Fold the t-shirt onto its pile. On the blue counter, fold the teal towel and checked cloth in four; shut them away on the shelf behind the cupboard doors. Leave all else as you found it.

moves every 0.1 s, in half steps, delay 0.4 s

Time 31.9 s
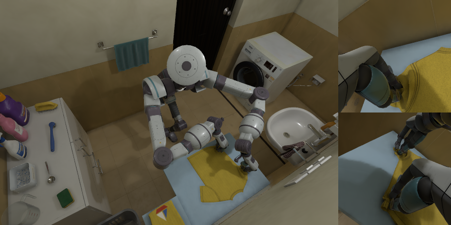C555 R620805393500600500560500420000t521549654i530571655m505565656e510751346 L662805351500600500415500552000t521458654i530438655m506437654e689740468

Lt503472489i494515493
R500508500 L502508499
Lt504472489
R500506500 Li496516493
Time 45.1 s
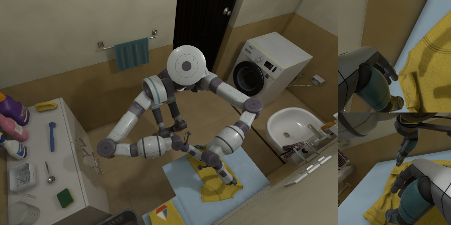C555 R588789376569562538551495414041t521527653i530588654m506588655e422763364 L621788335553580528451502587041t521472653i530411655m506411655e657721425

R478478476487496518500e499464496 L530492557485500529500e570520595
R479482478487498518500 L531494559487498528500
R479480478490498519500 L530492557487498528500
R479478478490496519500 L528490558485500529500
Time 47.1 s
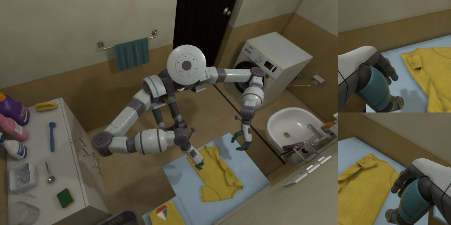C555 R565771353516598508562496422041t521527653i530588654m506588655e424737360 L643778386465591480452501588041t521472653i530411655m506411655e698740526

R500500500
hold
Lt500501500i500498500m500501499
Lt500510502i498488502m500511493
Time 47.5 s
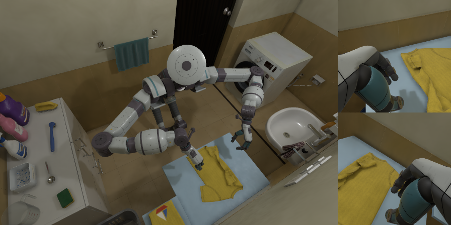C555 R565770352515599508562497422041t521527653i530588654m506588655e425737360 L643778387463591480452500588041t521472653i530411655m506411655e698740527

Lt500522502i496478502m501524474
Lt500535500i493466499m502532452
Lt501529498i494470496m502523452
Lt501521497
Lm501503487
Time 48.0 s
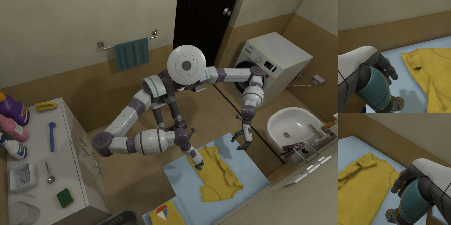C555 R565770352515599508562497422041t521527653i530588654m506588655e425737360 L644778387463591480452500588046t521477654i529405656m506418651e698740527

Lm500500493
Lm500499495
L498502501499500503500t499493501i499503501m500499496
L494504502t499490501i499507502
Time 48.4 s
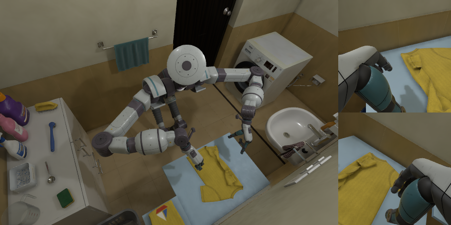C555 R565770352515599508562497422041t521527653i530588654m506588655e425737360 L644778387463591480452500588082t522511653i522371653m508446599e698740527

L491508504497502503500t499487501i499510502
L485510506497502503500t500488500i500511501
L483514506495502504500t500489500i500510500
L481514505495502504500t500489500i500510500
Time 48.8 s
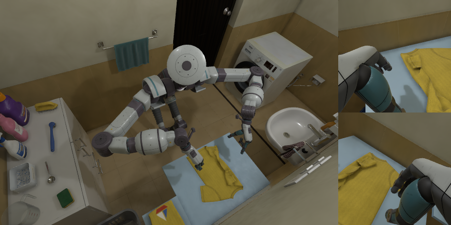C555 R565770352515599508562497422041t521527653i530588654m506588655e425737360 L643779387463590479452500588080t522509653i522372653m508446593e698740527

L481516507496504506500t500489500i500510500
L479516508496504506500t500489500i500511500
L481518507496504506500t500490500i500510500
L481518505493504505500t500491500i500510500
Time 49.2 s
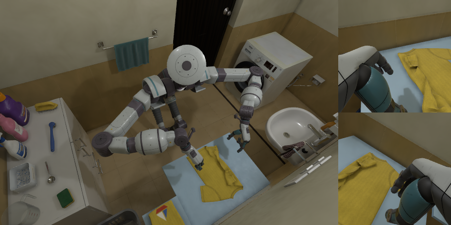C555 R565770352515599508562497422041t521527653i530588654m506588655e425737360 L640781388460589477453502588058t521495653i521386655m509446593e698741529

L481516505493504505500t500492500i500510500
L479516508496502506500t500492500i501511500
L479516508496502506500t500491500i501511500
L479516506496504506500t500491500i501511500e500498506
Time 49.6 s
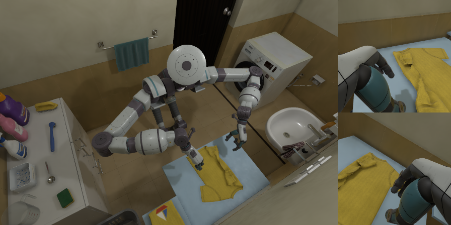C555 R565770352515599508562497422041t521527653i530588654m506588655e425737360 L636784389457587476456503590040t521482653i521398655m509446593e697743531

Re500494500 L479518506496504506500t500496500i501506500e500502506
L481516505495504504500t500497500i500505500e500504506
L481518507495504504500t500499499i500504499
L482518505493504505500t501491498i501511498m500500497
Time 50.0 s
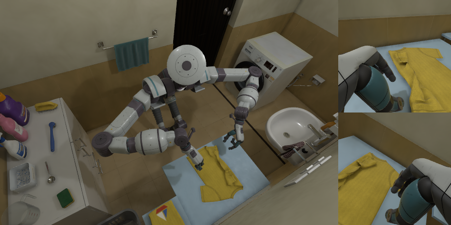C555 R565770352515599508562497422041t521527653i530588654m506588655e425737360 L632787390453584473457505590023t521472653i522411655m509446593e697744532

L482520505496502506500t500498500i500501500m500500501
L482520505496502506500t500496499i500504499m500500499
L482518505495502504500t499503501i499495501m500500502
L482518505495504504500
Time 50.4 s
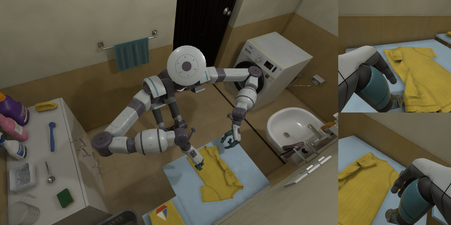C555 R565770352515599508562497422041t521527653i530588654m506588655e425736360 L627791391450582472460506591016t521468653i523418655m509446593e697745533

L482520503495504504500t500502501
L484522502495504504500
L485522501
L489522500497502503500
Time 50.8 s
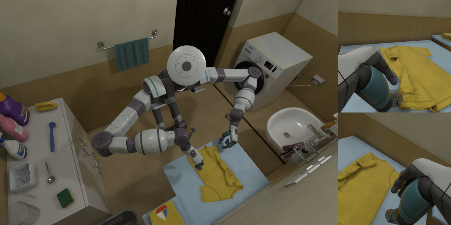C555 R565770352515599508562497422041t521527653i530588654m506588655e425736360 L624795392447579470461509592011t521465653i523421654m509446592e697747534

L491518499
L493516498498502501500
L495508498
hold
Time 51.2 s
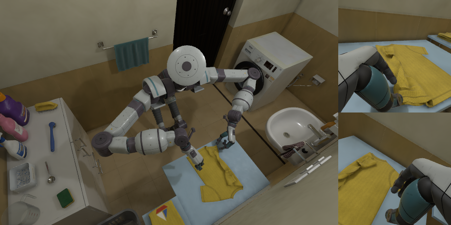C555 R565770352515599508562497422041t521527653i530588654m506588655e425736360 L620799392444577469463510592014t521466653i523418655m509446593e696750534

hold
hold
R499498485500504500500 L500502500
R498496467502510499500 L501504497501500502500
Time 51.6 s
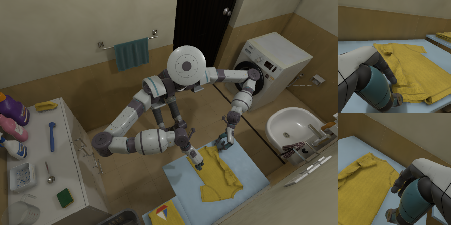C555 R565770352515599508562497422041t521527653i530588654m506588655e425736360 L619802392443576469464511593014t521466653i523418655m509446593e696751533

R497496448503516501500 L501504497503500501500
R499494434503520501500 L501504497503502501500
R499492423503522501500 L501504497503502501500
R497492418503524503500e517492489 L500506496505502502500
R495492414503526503500e521490488 L500506496505502502500
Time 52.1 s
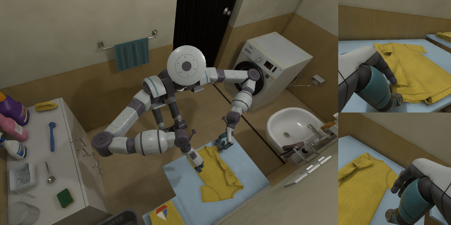C555 R564770348516598508559498419041t521527653i530588654m506588655e425736360 L619802392443576469464511593014t521466653i523418655m509446593e696752533

R495490414503526503500e523492487 L500506496505502502500
R496492416503526503500e525496486 L501504497
R496490416501526502500e531490486 L501502497503502501500
R497494420501526502500 L501506497503502501500
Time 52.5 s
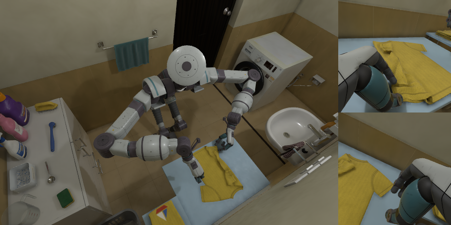C555 R564768332515598509545501411041t521527653i530588654m506588655e428736358 L619803391442576472465507594014t521466653i523418655m509446593e697751532

R498492426501522502500 L500506496504502500500
R497494441501518502500
R499496458501514502500 L499502498503502501500
R498498477
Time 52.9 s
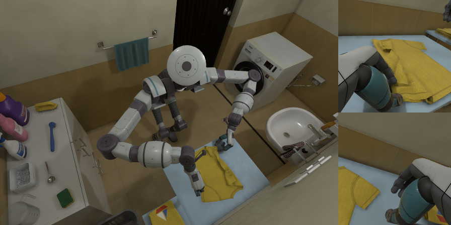C555 R564766314515598509528505404041t521527653i530588654m506588655e433734355 L619804391440576475467505594014t521466653i523418655m509446593e697751530

hold
hold
R501500502
hold
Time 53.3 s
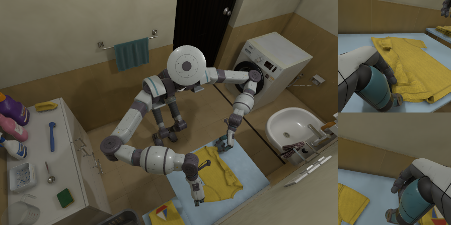C555 R563766303516598509516507401041t521527653i530588654m506588655e439734353 L619805390440576477468503595014t521466653i523418655m509446593e697751529

hold
R503500501
hold
hold
hold
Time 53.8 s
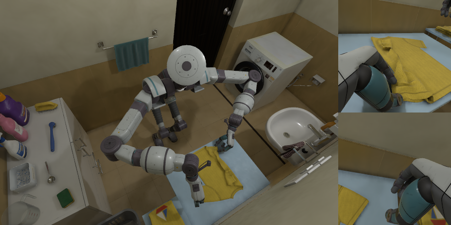C555 R563765303515598509516506401041t521527653i530588654m506588655e439733353 L619805390440576477468503595014t521466653i523418655m509446593e697751529

hold
L500504500
L500506500
L500506500
L500506500
L500506500
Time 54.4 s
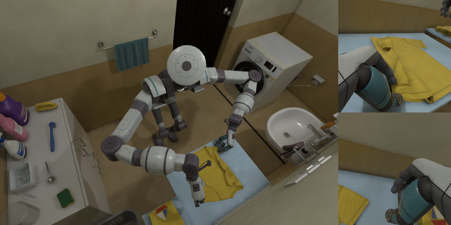C555 R564765303515598509516506401041t521527653i530588654m506588655e439733353 L619805390440576477468503595014t521466653i523418655m509446593e697751529

L500508500
Lt498501500
L500506500
Lt497501500
L499504498
Lt496501500
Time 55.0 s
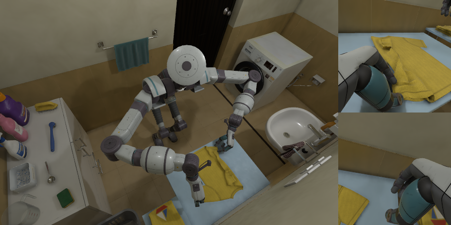C555 R564765303515598508516506401041t521527653i530588654m506588655e439733353 L619806390439576477468502595013t523466653i523418655m509446593e697751529

hold
Lt496501500
hold
L500506500t498497500i500504500
Lt499495500i501505500
Li501505500
Lt499495500i501505500
Lt498495500i500505500
Lt498495500i500505500
Lt498494500i501505500
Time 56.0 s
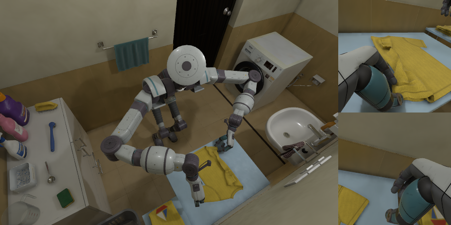C555 R564765303515598508516506401041t521527653i530588654m506588655e439733353 L619806390439576478468502595011t523465653i523421655m509446593e697751529

Lt498494499i501505500
Lt497493499i500505500
Lt497494499i500505500
Lt497495500i500506500
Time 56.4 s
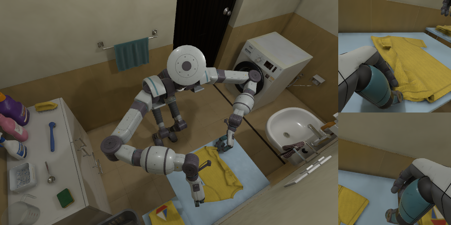C555 R563765303515598509516506401041t521527653i530588654m506588655e439734353 L619806390439576478468502595004t524461654i524427655m509446593e697751528

L502506499t497495500i501506499
Lt497494499i501506498
Lt497496499i500503499
L500506500t498487496i502513496m500500498
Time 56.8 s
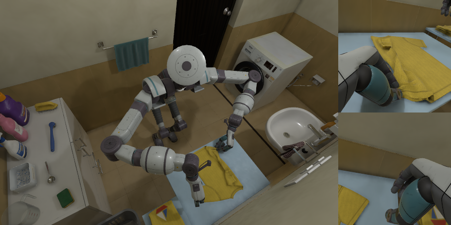C555 R564765303515598509516506401041t521527653i530588654m506588655e439734353 L619806390439576477468502595000t524455654i525432655m509446593e697751528

Lt499478492i504523491m500501496
Lt501470487i506531486
Lm500500496
Lt500471488m500500496
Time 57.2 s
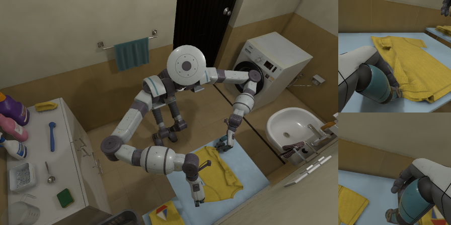C555 R563765303515598508516506401041t521527653i530588654m506588655e439733353 L619806390439576477468502595000t524454654i525433656m509446593e697751529

Lm500500496
L502508499m500500496
Lm500500496
L500506500m500500496
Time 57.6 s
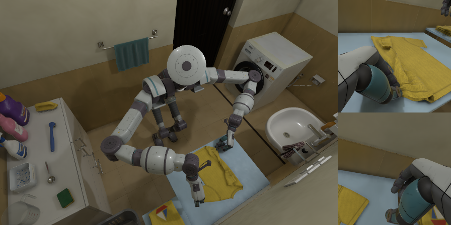C555 R564765303515598509516506401041t521527653i530588654m506588655e439734353 L619806390439576477468503595000t524453654i526434655m509446589e697751529

Lm500500496
hold
Lm500499498
Lm500498498
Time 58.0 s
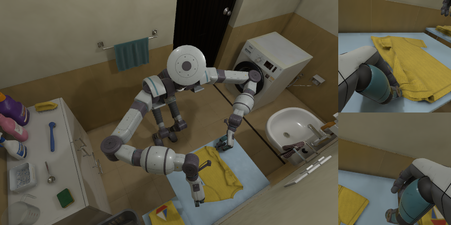C555 R564765303515598509516506401041t521527653i530588654m506588655e439733353 L619806390439576477468503595000t525452654i525434655m509446584e697751529

hold
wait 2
L505498509501496497500
L509490518503490497500
L511480530506486493500
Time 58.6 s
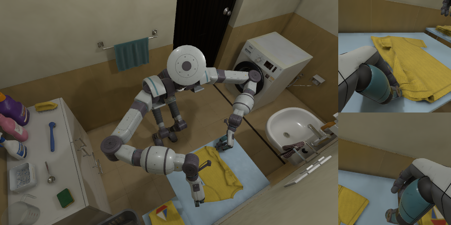C555 R564765303515598509516506401041t521527653i530588654m506588655e439733353 L619806390439576477468503595000t525452654i525434655m509444579e697751529

L512472536507484491500t499478491i504524490
L507470529510486486500t499477491i504525490
L500474517510490481500t500474490i505528488
L493478503513494478500t500472488i504531486
L488482496512496476500
